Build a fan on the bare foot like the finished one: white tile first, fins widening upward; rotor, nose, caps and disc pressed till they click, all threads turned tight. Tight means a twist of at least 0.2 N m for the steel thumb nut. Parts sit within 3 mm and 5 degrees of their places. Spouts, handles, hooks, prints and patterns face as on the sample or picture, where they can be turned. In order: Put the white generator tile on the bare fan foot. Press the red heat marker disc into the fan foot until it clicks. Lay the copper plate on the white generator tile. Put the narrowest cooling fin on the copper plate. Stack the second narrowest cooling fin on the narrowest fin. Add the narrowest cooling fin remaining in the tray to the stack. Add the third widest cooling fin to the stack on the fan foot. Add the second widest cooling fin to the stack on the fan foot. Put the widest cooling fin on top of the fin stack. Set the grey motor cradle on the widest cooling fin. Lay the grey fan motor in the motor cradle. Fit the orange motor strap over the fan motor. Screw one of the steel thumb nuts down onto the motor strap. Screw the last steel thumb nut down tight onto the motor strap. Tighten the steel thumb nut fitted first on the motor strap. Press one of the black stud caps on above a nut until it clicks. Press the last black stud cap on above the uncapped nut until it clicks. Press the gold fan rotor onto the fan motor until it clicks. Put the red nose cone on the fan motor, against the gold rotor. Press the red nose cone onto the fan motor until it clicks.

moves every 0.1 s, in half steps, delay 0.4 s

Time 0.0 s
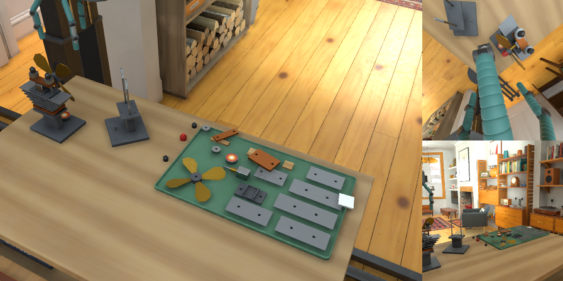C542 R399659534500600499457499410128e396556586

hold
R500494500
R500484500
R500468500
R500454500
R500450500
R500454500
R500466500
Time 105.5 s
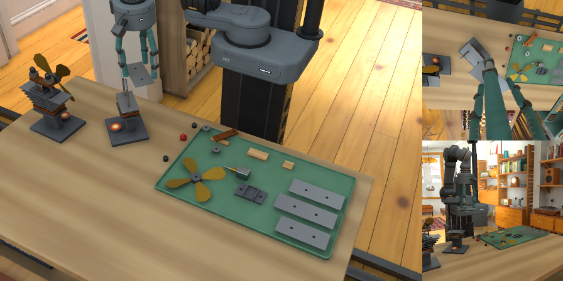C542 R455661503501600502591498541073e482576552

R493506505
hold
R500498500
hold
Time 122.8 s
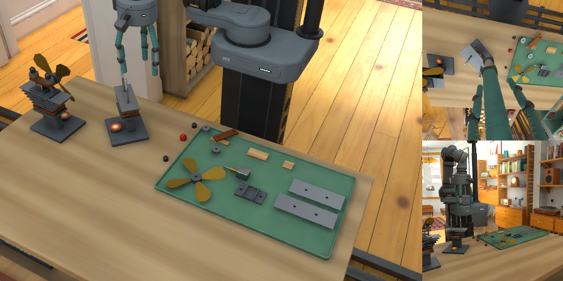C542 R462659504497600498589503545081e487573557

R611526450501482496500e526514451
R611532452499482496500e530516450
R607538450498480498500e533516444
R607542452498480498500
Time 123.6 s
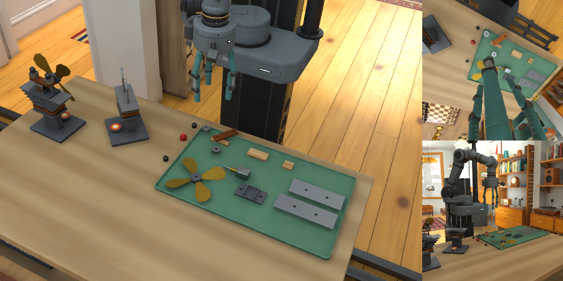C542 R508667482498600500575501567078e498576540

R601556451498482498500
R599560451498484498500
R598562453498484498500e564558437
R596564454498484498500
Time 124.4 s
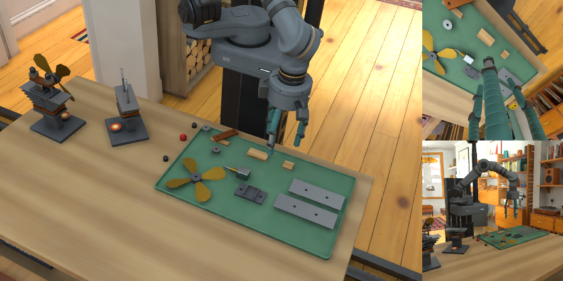C542 R553691462499600501554500584078e523593509

R553552472498494498500
R536546479498496498500
R518536487
R505524495
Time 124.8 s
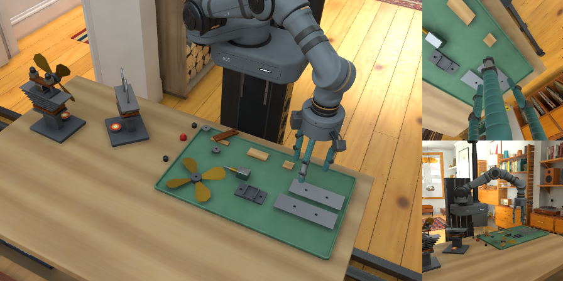C542 R573705453499600501546500589078e538606496

hold
hold
R498500500
hold
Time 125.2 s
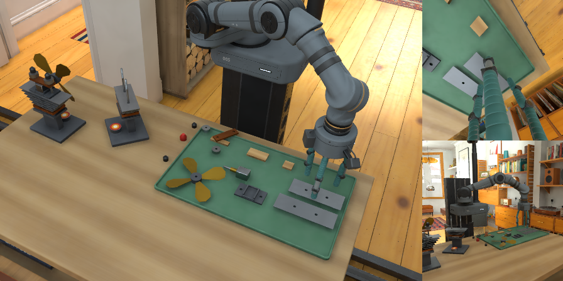C542 R580715449500600500544500590078e546616490

hold
hold
R500504498
R500508498
R500510498500498500500
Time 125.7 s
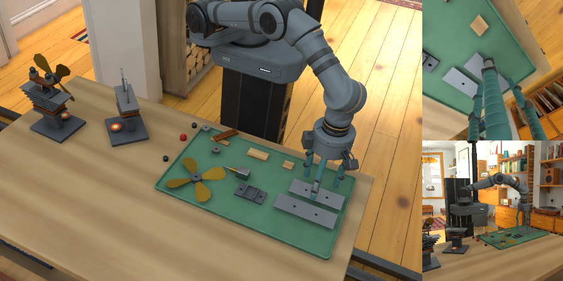C542 R579715449500600500544500590078e545616490

R502510498
R502510498
R500510498
R498508500
R498508500
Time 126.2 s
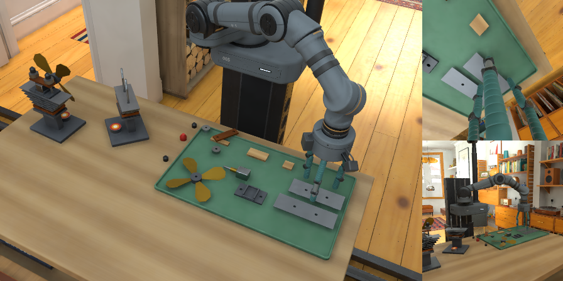C542 R579716449500600500543500590078e546617490

R500506500
hold
hold
hold
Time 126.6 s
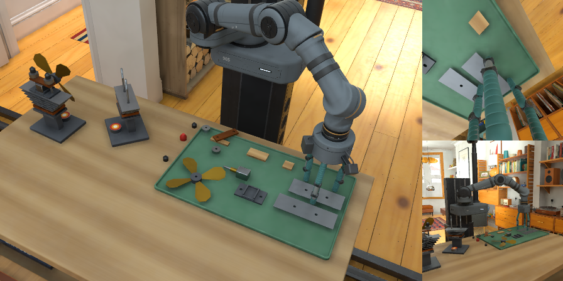C542 R580718448500600500543500590078e546618489

R500500500500500500491
hold
hold
hold
hold
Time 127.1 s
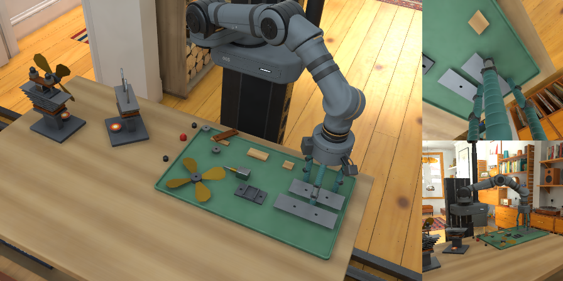C542 R580719448500600500543500590078e546619489

hold
R500484502
R498466502
R483444507500502500500
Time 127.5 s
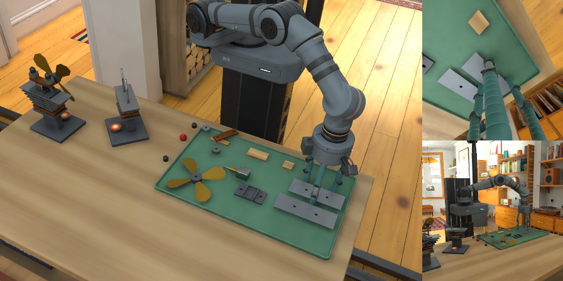C542 R580719448500600500543500590073e546619489

R463426517500506500500
R435422530500510500500
R411426541500512500500
R397434549502514500500e423442565
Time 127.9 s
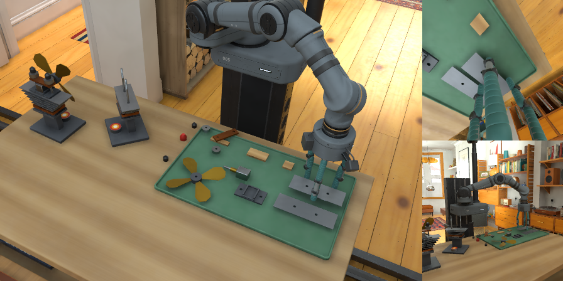C542 R578712449500600499544500590073e544614491

R393440550504516503500
R393446550504518503500
R391450550502520500500
R389454552502522500500
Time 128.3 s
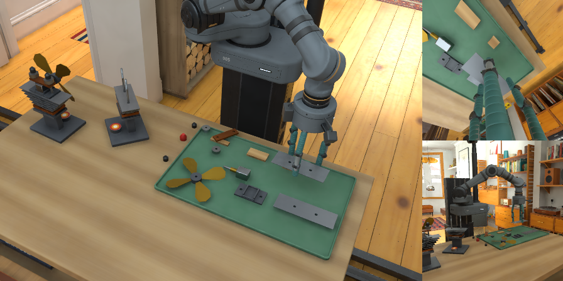C542 R563697456501600498550501586073e534602500

R386456553504522503500
R386458553504522503500
R387460551502522500500
R384462553502522500500
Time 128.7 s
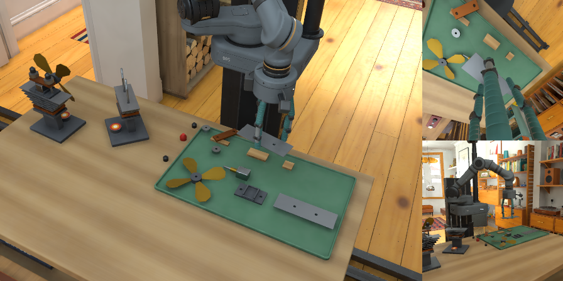C542 R539686467501600498562501578073e517590515

R382462555502522502500
R385466551502522502500
R385468551502522500500
R383470553502522500500
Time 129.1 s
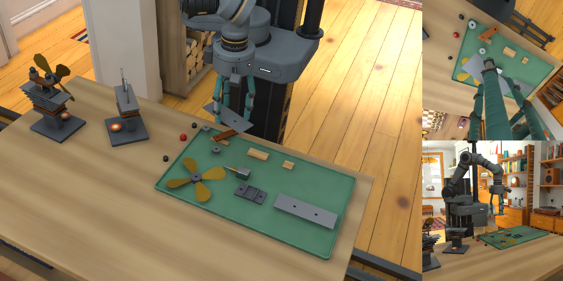C542 R515676479501600499574500567073e504581531

R381472552502520502500
R380476554502518502500
R383480553502518502500e469504532
R389486548502514502500e470512524
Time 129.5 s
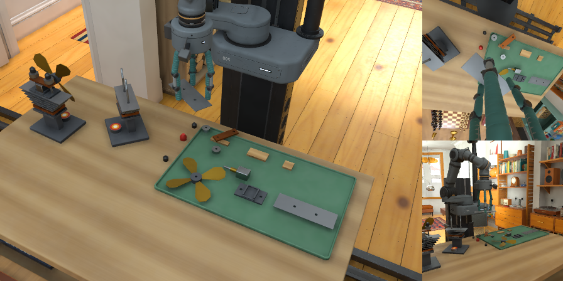C542 R489669491501600499584500554073e494576545

R398492545500512502500e469512517
R416500535500508502500e472506510
R435506528500506502500
R459510516
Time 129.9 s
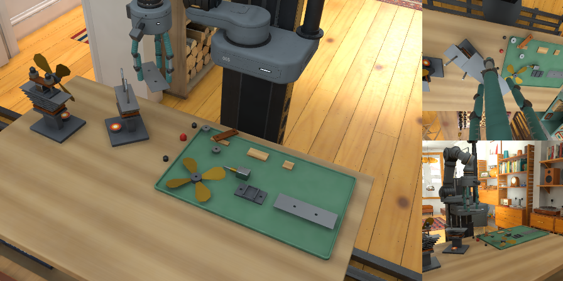C542 R461664504501600500591500541073e485576556

R476508510502502502500
R489504504
R498502500500500500500
R500500500
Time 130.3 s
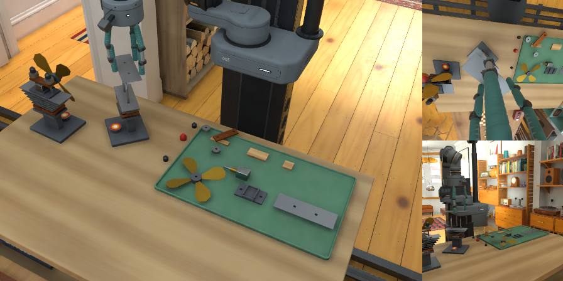C542 R447664511500600499593500536073e481577557

hold
hold
hold
hold
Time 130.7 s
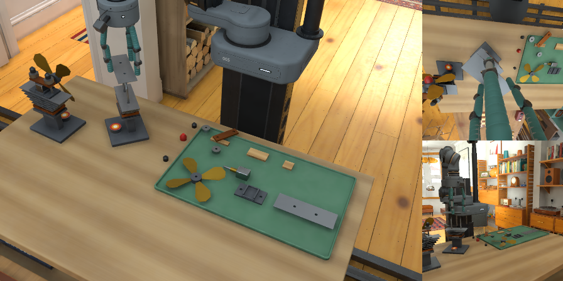C542 R445665512500600500593500536073e479577557

R500502498
R500506498
R500510498500502500500
R500512498
R502512498
R502510500
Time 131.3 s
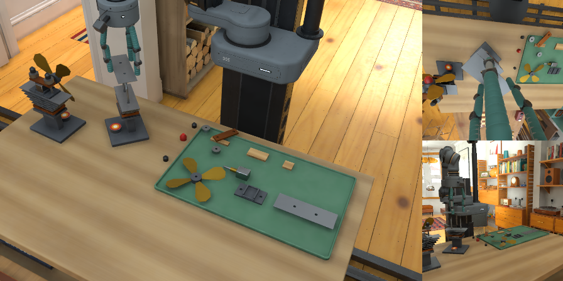C542 R444665512500600500593500536073e479577557

R500510500
R500510500
R500510500
R500508500
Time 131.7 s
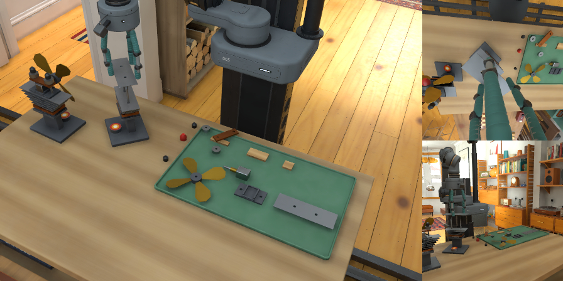C542 R445668511500600500594500535073e479578556

hold
hold
R500510500
R500526500
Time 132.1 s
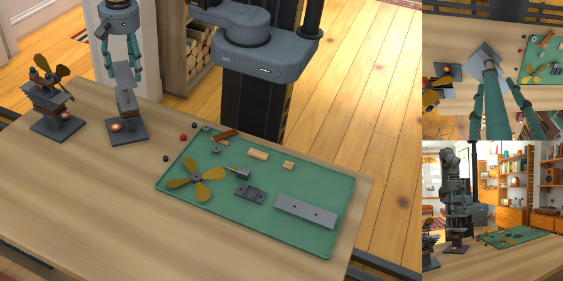C542 R445671511500600500594500535073e478578556

R500544500
R500558500
R500558500
R498560502
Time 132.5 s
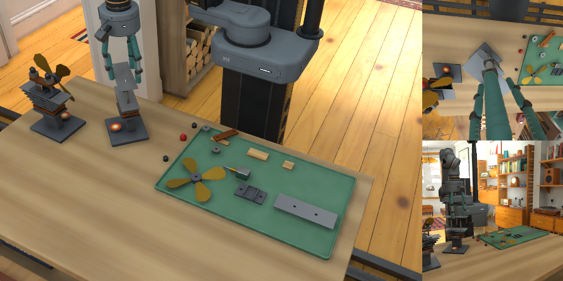C542 R445673511500600500594500535073e478579555

R498542500
R500520500
hold
R500502500500500500510
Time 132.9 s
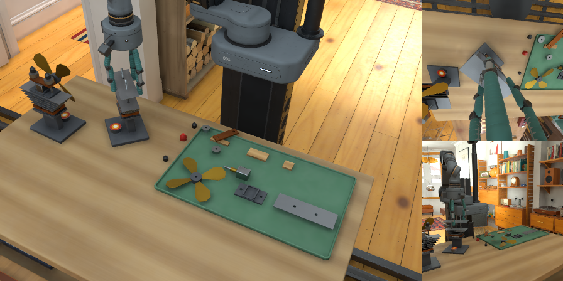C542 R445684511500600500594501535073e476581553

R500500500500500500509
R500500500
hold
hold
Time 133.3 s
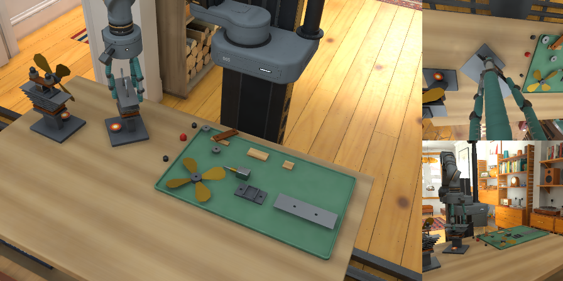C542 R445688511500600500594500535072e475583551

hold
R500486500
R502466500
R505440497500496500500
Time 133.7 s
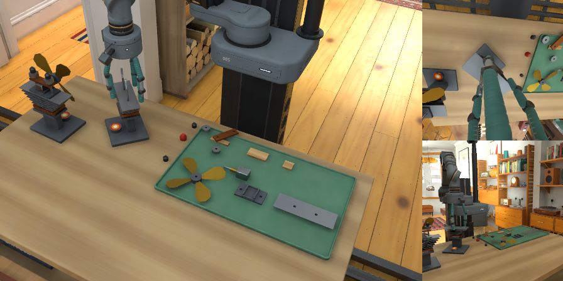C542 R445688511500600500594500535082e475583551

R511416492500494498500
R529402482500492498500
R549402469500490500500
R574422455502488500500
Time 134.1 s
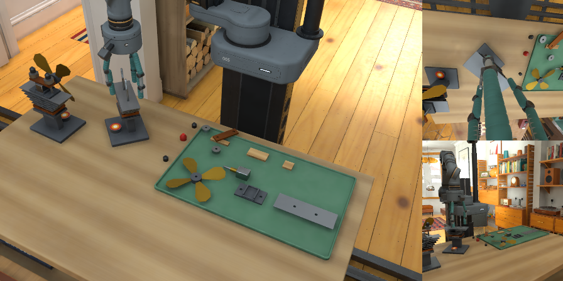C542 R445681511500600499593500536082e477580554

R592444443502486498500
R601472439502484498500
R605492435502482500500
R607508438500482500500e523510455
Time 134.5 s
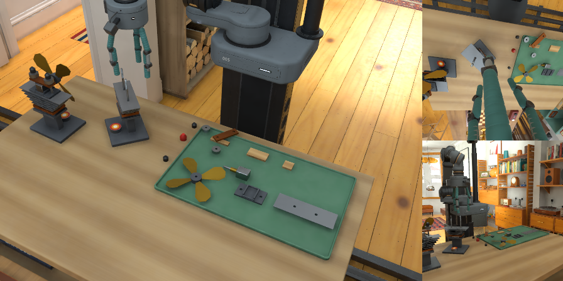C542 R453662506500600499591501542082e482576556

R607520438500482498500
R603528439500482498500
R601534437498482498500
R601538439498482498500
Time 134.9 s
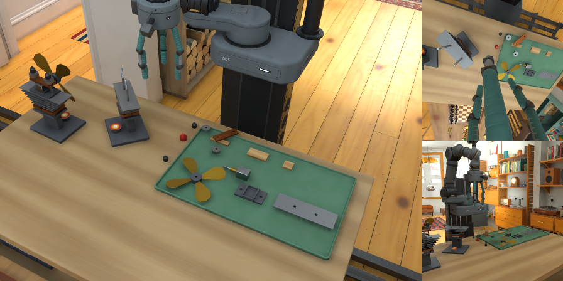C542 R478658491499600500584500554082e490575548

R600542441498480498500
R598546440498480500500e543530432
R596550440498482500500e547536430
R596552440498482498500e550542429
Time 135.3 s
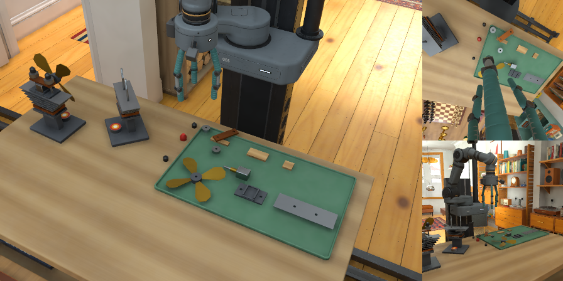C542 R498664478500600500577500564082e494577537

R594554440498480498500
R592558441498482498500
R592560441496484497500
R590562441496484499500
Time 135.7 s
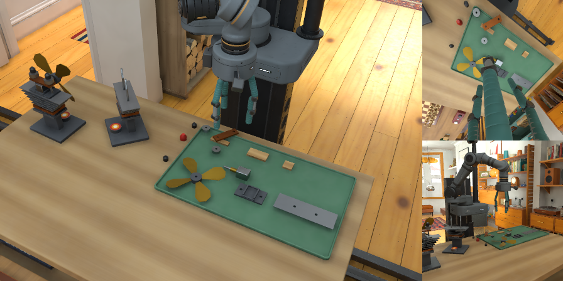C542 R520674465500600501567500574082e504583521

R590564443498484500500
R588566443498486498500
R586568443496486497500
R575566449496490499500
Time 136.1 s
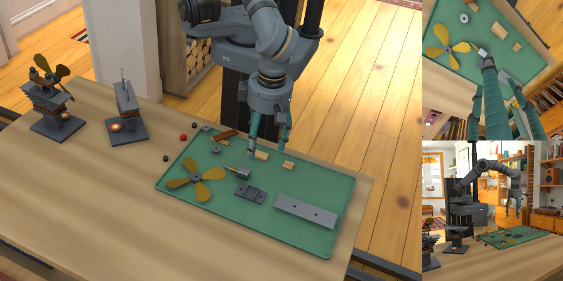C542 R543688451500600501555499584082e520596501

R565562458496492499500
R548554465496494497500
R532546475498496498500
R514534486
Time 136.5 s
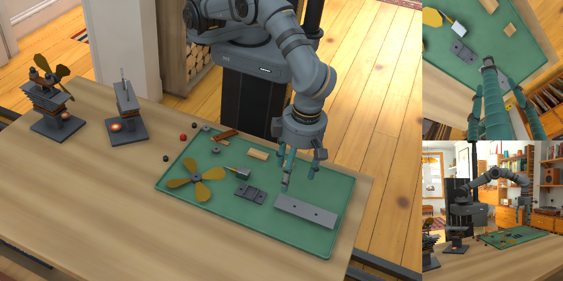C542 R562703439500600501546499589082e534610487

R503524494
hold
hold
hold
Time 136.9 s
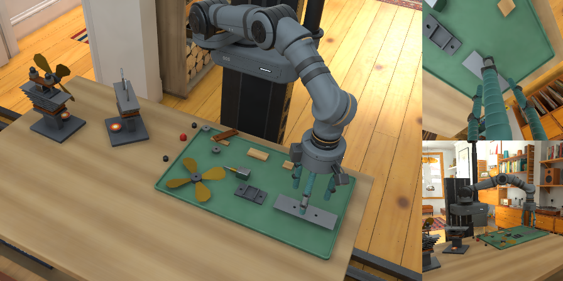C542 R570713434500600501543499590082e540617481

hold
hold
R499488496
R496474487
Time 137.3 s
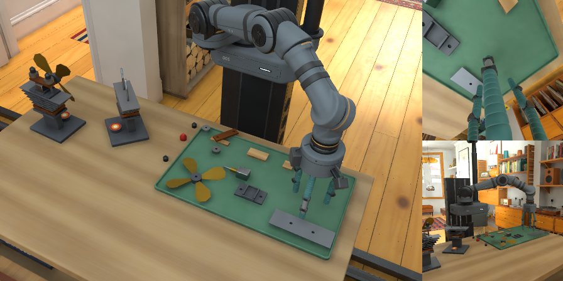C542 R570715434501600500543499590082e541619480

R491466464
R484468445500502500500
R484484447
R488500460500502502500
R493510479
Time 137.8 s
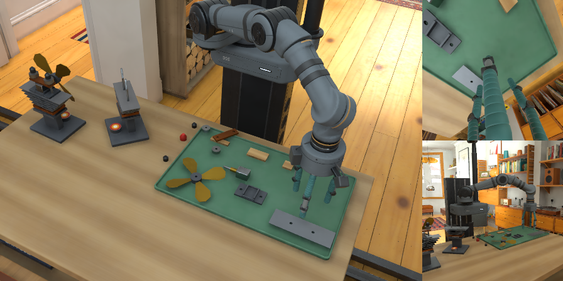C542 R569711432501600500543500590082e540618478

R499516492e501518496
R500512498498500500500
hold
hold
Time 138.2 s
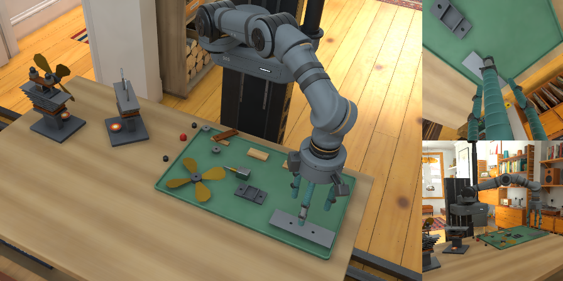C542 R566708422500600501544499590082e541619473

hold
hold
R497510495
R497520491
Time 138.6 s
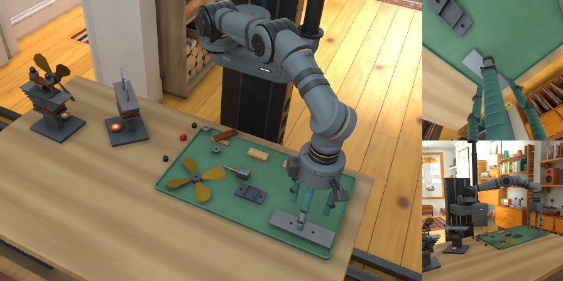C542 R566710421500600500545500590082e541621472

R499524494
R500520498
R500510500
hold
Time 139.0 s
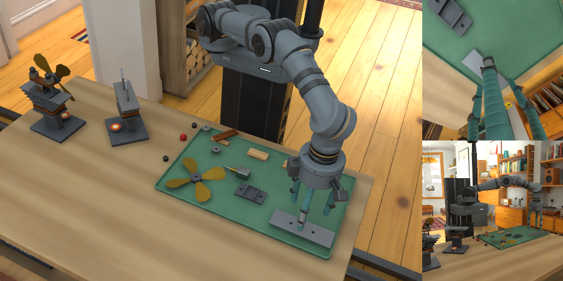C542 R565711421500600500545500589082e541623471

hold
hold
hold
R500504500
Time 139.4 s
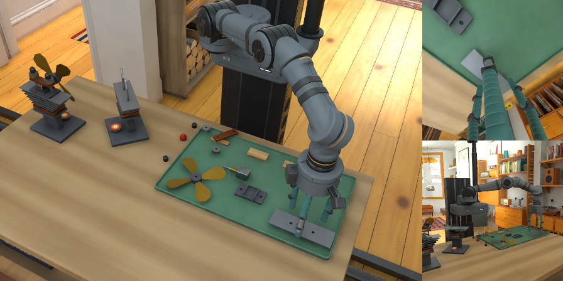C542 R566715420500600500545500590082e541624471

R500508500
R500510500
R500510500
R500510498
R500508498
R500508500
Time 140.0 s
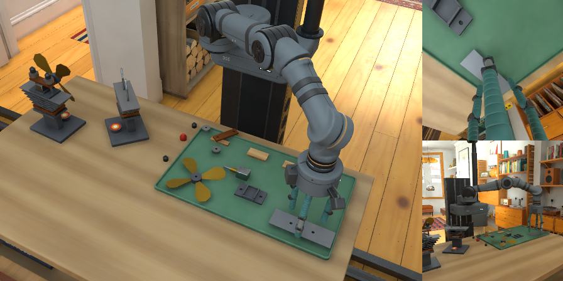C542 R565716420500600500545500590082e541625471

R498508500
R498506500
R500502500
hold
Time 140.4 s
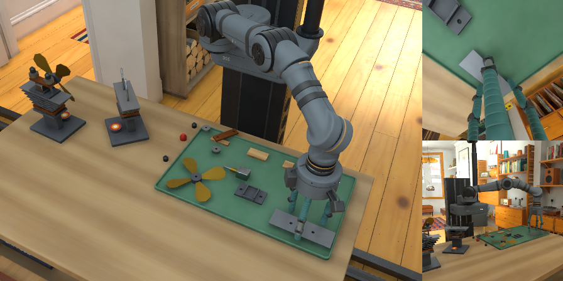C542 R566718420500600500545500590082e541626471

hold
R500500500500500500488
hold
hold
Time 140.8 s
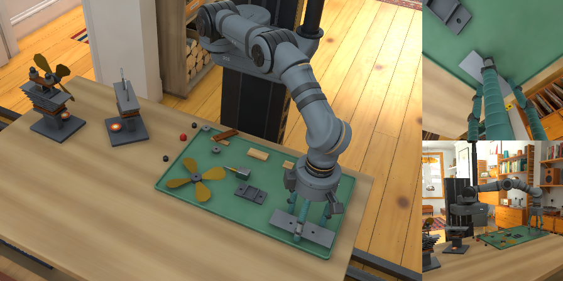C542 R565719420500600500545500590082e541627471

hold
hold
hold
hold
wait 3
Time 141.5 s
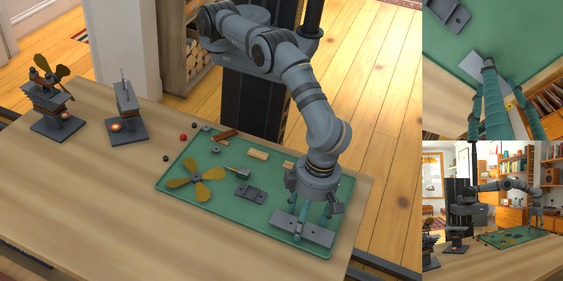C542 R566719420500600500545500590079e541627471

R500486500
R498468502
R489440508500502500500
R477418517500504500500
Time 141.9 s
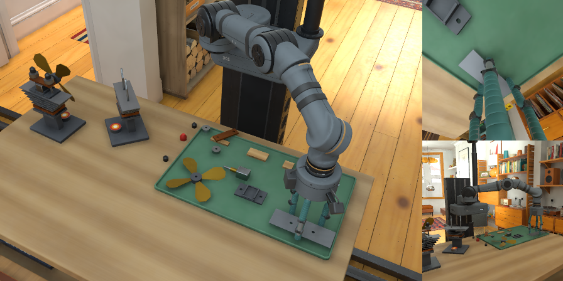C542 R566719420500600500545500590073e541627471

R454414535500508500500
R433418552502512500500
R419428562502514500500
R413438565502514500500e433442566
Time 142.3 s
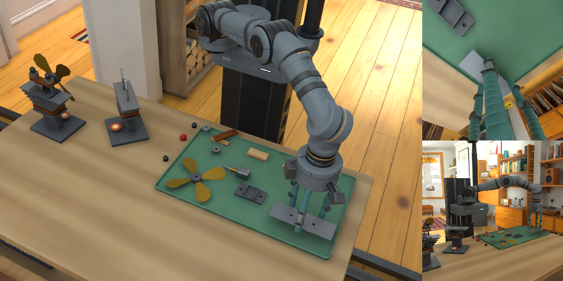C542 R563707422500600499546501589073e538618474

R408446569504516501500e433446568
R406450570504518501500
R406454570502518500500
R406458570502518502500
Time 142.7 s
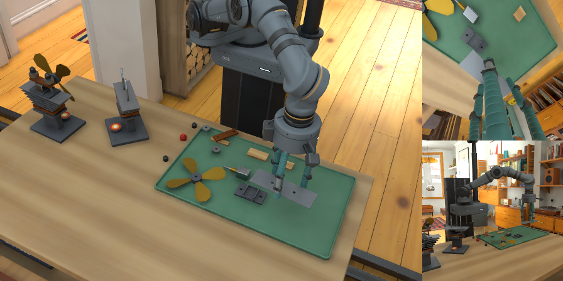C542 R547691434501600498554501584073e524603488

R406462572504520503500
R404464572504520501500
R404468572502520500500
R401470574502520500500
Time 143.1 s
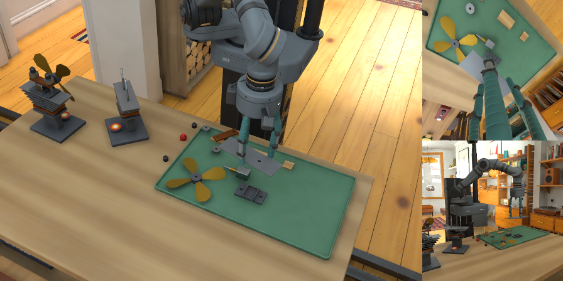C542 R529682448501600498564501577073e513594501

R401470574502520500500
R402472572502520500500
R402474572502520500500
R400476571502520500500
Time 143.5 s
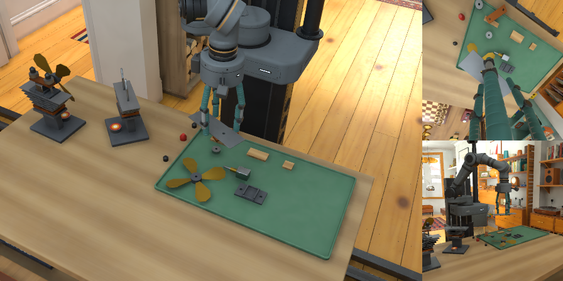C542 R508674464500600498575501566073e501584519

R400478573502518500500
R401480574502518500500
R402484572502516502500
R402486570502514502500
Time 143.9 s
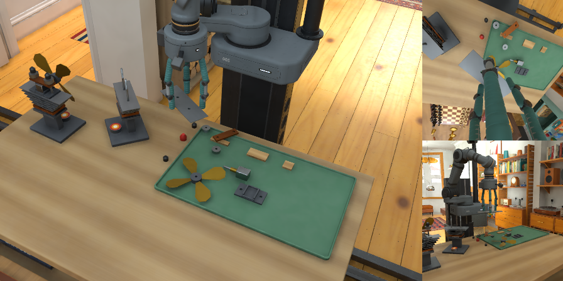C542 R486668480500600499584501554073e492578536

R411490567502512500500e476504539
R420494558502510500500e477508531
R436500549500506502500
R448506534500506502500
